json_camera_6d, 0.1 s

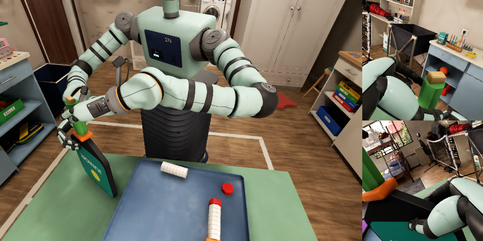R -297 66 561, 73 65 -22, -61 47 -64, 8, tips 13 28 104, 17 48 105, 3 49 106. L -258 -20 463, -72 8 69, 58 -48 65, 28, tips 13 -11 104, 13 -67 106, 5 -36 58. Base. Camera 599, 5 -78 -62
{"right": {"position": [-0.297, 0.066, 0.561], "rotation": [0.310, -0.599, -0.738, -0.614, 0.466, -0.637], "gripper": 0.008, "thumb": [0.013, 0.028, 0.104], "index": [0.017, 0.048, 0.105], "middle": [0.003, 0.049, 0.106]}, "left": {"position": [-0.258, -0.020, 0.463], "rotation": [-0.385, -0.872, -0.302, 0.583, -0.483, 0.653], "gripper": 0.028, "thumb": [0.013, -0.011, 0.104], "index": [0.013, -0.067, 0.106], "middle": [0.005, -0.036, 0.058]}, "base": [0.000, 0.000, 0.000]}

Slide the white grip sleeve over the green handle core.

{"right": {"position": [-0.297, 0.068, 0.562], "rotation": [0.311, -0.597, -0.739, -0.614, 0.467, -0.636], "gripper": 0.000, "thumb": [0.014, 0.061, 0.088], "index": [0.017, 0.026, 0.094], "middle": [0.004, 0.038, 0.100]}, "left": {"position": [-0.258, -0.020, 0.463], "rotation": [-0.385, -0.872, -0.302, 0.583, -0.484, 0.652], "gripper": 0.030, "thumb": [0.013, -0.009, 0.104], "index": [0.013, -0.067, 0.106], "middle": [0.005, -0.036, 0.062]}, "base": [0.000, 0.000, 0.000]}
